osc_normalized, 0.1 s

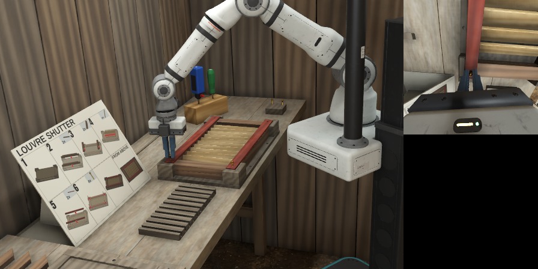R 351 522 79, 0 0 -100, -72 -69 0, 8. Base. Camera -1087 1289 769, 79 -49 -36, -55 -83 -7

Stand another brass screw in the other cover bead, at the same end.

[-0.001, 0.000, -0.004, 0.000, 0.000, 0.000, 1.00, 0.000, 0.000, 0.000]
